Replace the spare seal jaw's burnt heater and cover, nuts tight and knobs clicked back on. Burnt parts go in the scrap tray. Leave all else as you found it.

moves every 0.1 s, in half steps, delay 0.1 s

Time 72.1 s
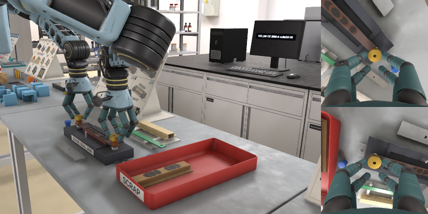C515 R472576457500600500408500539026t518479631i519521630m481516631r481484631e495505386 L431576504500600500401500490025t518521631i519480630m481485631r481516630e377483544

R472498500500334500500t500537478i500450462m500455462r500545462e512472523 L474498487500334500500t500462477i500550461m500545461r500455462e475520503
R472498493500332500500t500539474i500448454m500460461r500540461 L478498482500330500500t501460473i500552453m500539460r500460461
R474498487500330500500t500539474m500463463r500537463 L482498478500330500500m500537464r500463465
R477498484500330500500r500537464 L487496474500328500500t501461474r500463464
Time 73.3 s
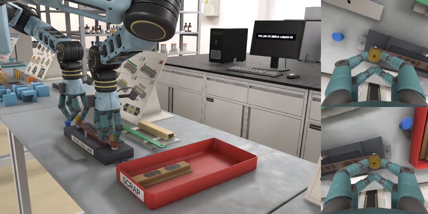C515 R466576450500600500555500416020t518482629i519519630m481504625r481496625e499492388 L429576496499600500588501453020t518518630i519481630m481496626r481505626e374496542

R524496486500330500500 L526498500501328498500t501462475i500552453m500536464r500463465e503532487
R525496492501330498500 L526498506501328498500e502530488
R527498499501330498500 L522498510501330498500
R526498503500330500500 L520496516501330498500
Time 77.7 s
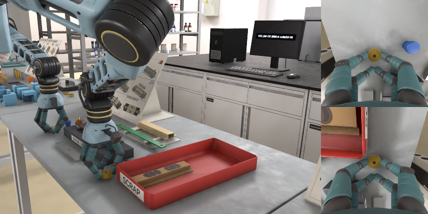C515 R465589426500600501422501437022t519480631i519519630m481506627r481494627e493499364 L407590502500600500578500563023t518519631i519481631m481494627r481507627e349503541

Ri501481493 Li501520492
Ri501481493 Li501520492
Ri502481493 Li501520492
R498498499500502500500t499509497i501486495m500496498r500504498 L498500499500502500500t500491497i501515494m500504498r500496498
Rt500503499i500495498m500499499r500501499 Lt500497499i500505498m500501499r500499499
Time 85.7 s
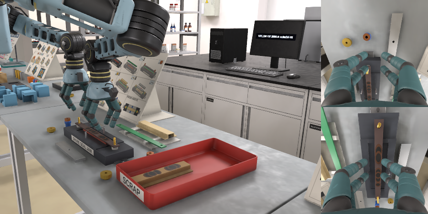C515 R454574474500600500422500438029t519478631i519523631m481522631r481478631e491503410 L428570515500600499578500562029t518522631i519477631m481478631r481522631e360496544

R480544509 L509492495
R490538502 L507492495
R498526499 L507494495
R498518499
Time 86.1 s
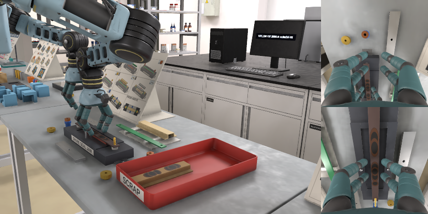C515 R451581476500600499422500438029t519478631i519523631m481522631r481478631e488506413 L429569514500600500578500562029t518522631i519477631m481478631r481522631e361496544

L503496497
hold
R500500497
hold
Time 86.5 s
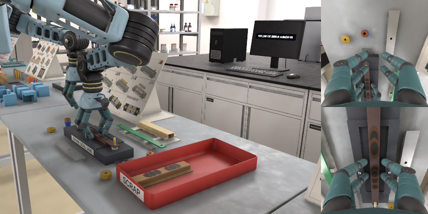C515 R451582476500600500422500438029t519478631i519523631m481522631r481478631e488507413 L430569514500600499578500562029t518522631i519477631m481478631r481522631e361496544

hold
hold
hold
R501500496
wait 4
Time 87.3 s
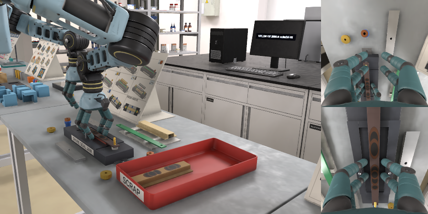C515 R451582476500600500422500438028t519478631i519522631m481522631r481478631e488507412 L430568514500600499578500562029t518522631i519477631m481478631r481522631e361496544

R500498497t500505500i500495500m500496500r500504500
R498498499500502500500
Rt500505500i500495500m500496500r500505500
Rt500505500i500495500m500496500r500504500
R500498497m500496500r500504500
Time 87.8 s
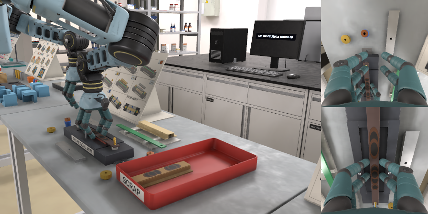C515 R451582476500600500421500438019t519482631i519518631m481518631r481482631e488507412 L430568514500600500578500562029t518522631i519477631m481478631r481522631e361496544

Rt500502499i500495498m500496499r500504499
Rt500507497i500488495m500489496r500510496
Rt500512494i500481491m500482492r500517492
Rt500512495r500517492
R498498499i500482492
R498492499r500516493
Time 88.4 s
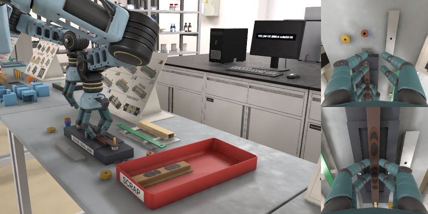C515 R451582476500600500421500439014t519485630i519515631m481516630r481485630e488507412 L430569514500600499578500562029t518522631i519477631m481478631r481522631e361496544

R498482499
R500464497
R501450498
R505438494500502500500
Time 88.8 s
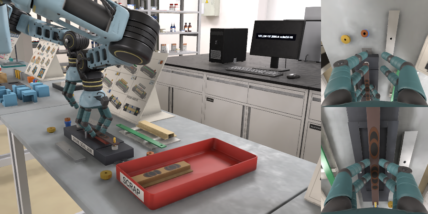C515 R451580476500600500421500439014t519485630i519515631m481516630r481485630e489506412 L430569514500600499578500562029t518522631i519477631m481478631r481522631e361496544

R516436487500504500500
R538448472500512500500
R565466455500524500500 L501500496
R600484437500544500500 L512502492
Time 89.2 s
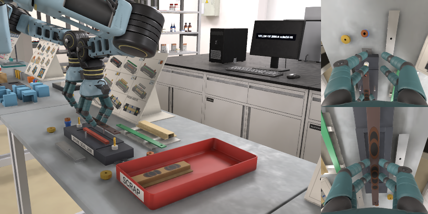C515 R453571475500600500420500440014t519485630i519515631m481516630r481485630e492502410 L430569514500600499578500562029t518522631i519477631m481478631r481522631e361496544

R624496423500564500500e534476391 L525504485
R638504416500582500500 L553510473
R639508414500594500500 L577516462
R636508415500602500500 L603522452
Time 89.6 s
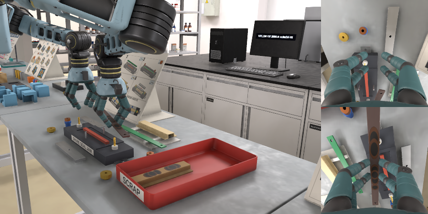C515 R469570465500600500407500465014t519485630i519515631m481516630r481485630e497499395 L433569513500600499578500562029t518522631i519477631m481478631r481522631e365497543

R633510415498604499500 L616524445
R630508415498606499500 L625526441
R630508412498606499500 L627526438
R634508408500606500500 L629526439
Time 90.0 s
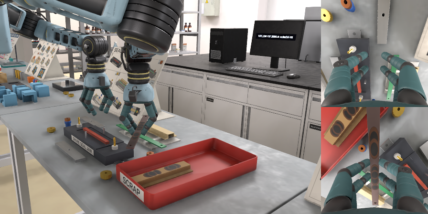C515 R492572451500600500403500524014t519485630i519515631m481516630r481485630e497496375 L452574504499600499578501562029t518522631i519477631m481478631r481522631e386503535

R638510403500602500500 L629526439
R637510400500590500500 L626528440
R633510402498576499500 L619528442
R613512414498554499500e494486469 L601528451
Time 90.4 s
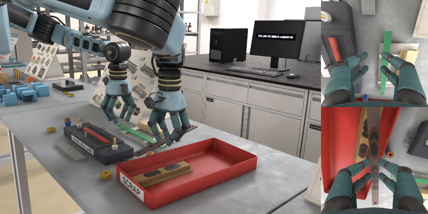C515 R511573438499600500425499566014t519485630i519515631m481516630r481485630e496495367 L469577497499600499578502562029t518522631i519477631m481478631r481522631e400505524

R591512432500536497500 L577526462
R558516457 L547524477
R530516475 L523520488
R510512490 L507514498
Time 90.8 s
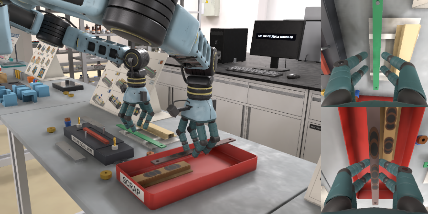C515 R527576427499600500443499582014t519485630i519515631m481516630r481485630e495493362 L483582490499600499578502562029t518522631i519477631m481478631r481522631e412506510

hold
R498502499
hold
hold
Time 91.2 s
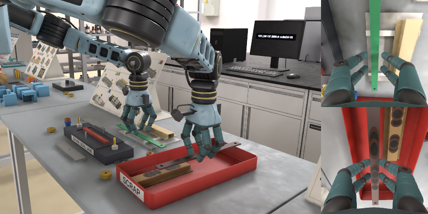C515 R528577425500600500444500583014t519485630i519515631m481516630r481485630e495493362 L484584490500600500578501562029t518522631i519477631m481478631r481522631e413506507

hold
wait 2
R495496503 L494498501
hold
R495496503 L494498501
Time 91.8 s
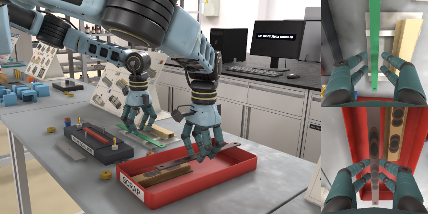C515 R528577425500600500444500583014t519485630i519515631m481516630r481485630e495493362 L484584490500600500578500562029t518522631i519477631m481478631r481522631e413506507

hold
hold
hold
R497510503 L496506502
R497522503 L496512502
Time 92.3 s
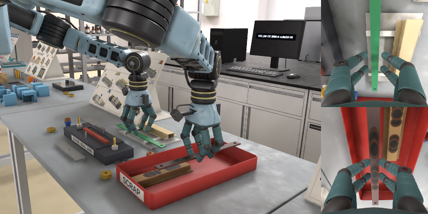C515 R528577426500600500444500583014t519485630i519515631m481516630r481485630e495493362 L484584490500600500578500562029t518522631i519477631m481478631r481522631e413506508

R497540503 L497518500
R499550502 L497520500
R497550500500498500500 L497518500
R497542500 L497514500
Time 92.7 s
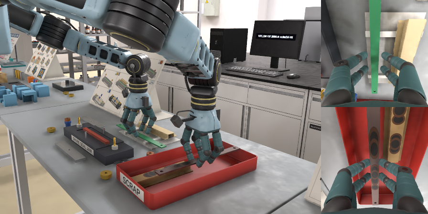C515 R528583426500600500444500583014t519485630i519515631m481516630r481485630e495496365 L484586490500600500578500562029t518522631i519477631m481478631r481522631e413508506

R497528500 L497510500
R496520502 L497506500
hold
hold
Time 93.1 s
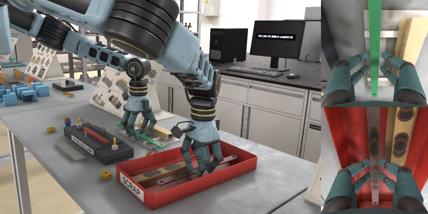C515 R528588426500600500443500582014t519485630i519515631m481516630r481485630e495498367 L484588490500600500578500562029t518522631i519477631m481478631r481522631e413508505

hold
hold
Rt500508497i500486494m500487494r500512495 Lt500496500i500505500m500506500r500495500
R497498500498498499500t500503499i500495498m500495498r500504498 L496498499500498500500
Rt500499500i500501500m500501500r500499500 Lt500496500i500505500r500495500
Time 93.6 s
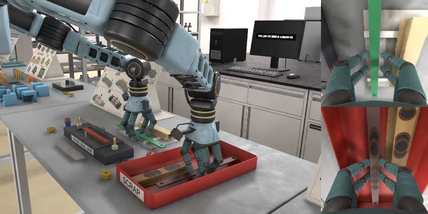C515 R528589426500600500443500582014t519485630i519515631m481516630r481485630e495498367 L484588490500600500578500562028t518522631i519478631m481478631r481522631e413508505

R497496500t500497500i500503500m500503500r500497500 Lt500496501i500505500m500504500r500495500
R497486500t500495500i500505500m500505500r500495500 L497498500t500496501
R497472500500498500500t500493500i500507500m500507500r500493500 Lt500498499i500505498m500506498r500495498
R497446500501494498500r500494501 Lt500494497i500512495m500513495r500488495
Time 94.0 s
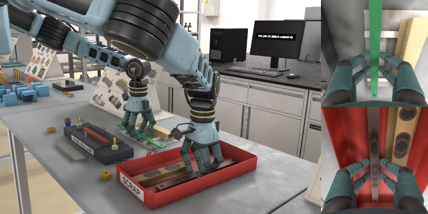C515 R528588426500600500442501582022t519481630i519519631m481520630r481481630e495498366 L484588490500600500578500563017t518517632i519483632m481483632r481517632e413508505

R494424501501488498500t500497501m500503501 Lt500490495i500518492m500520491r500482492
R488402506503470497500t500499501 Lt500489495r500482492
R476392511504454495500 Li500517493r500482492
R456400519505438497500 L496486499
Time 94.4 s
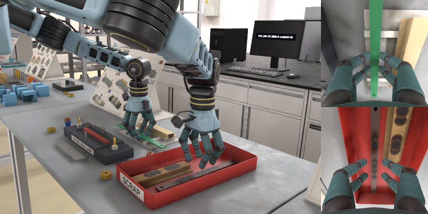C515 R528579427501600500438500578032t519476631i519524631m481524631r481476631e495494363 L484589490500600500578501563015t518516630i519485630m481485631r481516631e413508505

R436420528507430495500 L496472499
R417446536508420496500 L490452497
R403466540508414496500 L477440494
R398480541510408498500e499490494 L451440484
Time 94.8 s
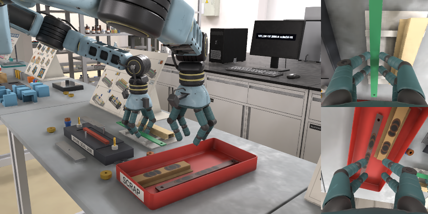C515 R521566430503600505415500553032t519476631i519524631m481524631r481476631e494490358 L484586489500600500578500563015t518516630i519485630m481485631r481516631e413507507

R393490540511406499500 L423448471
R392494538513406500500 L398456461
R390496537513406500500 L380464454
R387496538513406503500 L373468451
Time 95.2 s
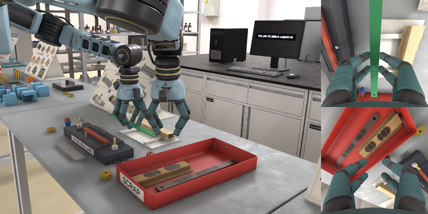C515 R503564437500599512400500502032t519476631i519524631m481524631r481476631e494489357 L474577485501600500578499563015t518516630i519485630m481485631r481515631e404505520

R383496539512408504500 L375472451500502503500
R379498541512414504500 L393480457
R382500541509426505500 L414488466
R396506537507446503500 L441498478
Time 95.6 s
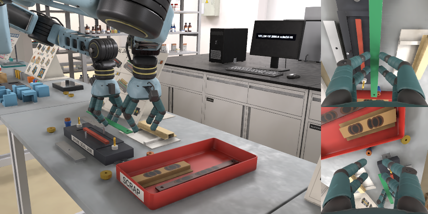C515 R488563443493598516408500460032t519476631i519524631m481524631r481476631e494491360 L458573479501600501578499562015t518516630i519485630m481485631r481515631e398506526

R416510530503464503500 L463508485
R445514520 L481512492499500502500
R470516512502490501500 L490512497
hold
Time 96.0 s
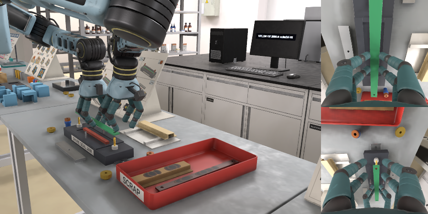C515 R474565448488598516421500439032t519476631i519524631m481524631r481476631e496495366 L451573476500600500578500562015t518516630i519485630m481485631r481515631e395507527

hold
R496502499
hold
hold
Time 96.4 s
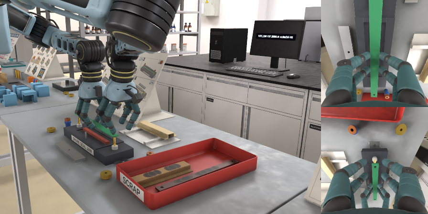C515 R473566448487598517422500438032t519476631i519524631m481524631r481476631e496495366 L450574476500600500578500562015t518516630i519485630m481485631r481515631e395507527

hold
hold
R498500499 L498498499
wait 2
L498500499
L498502499500498500500
L500506497t500491497m500519491r500482492
L498510499498498499500
L498512499
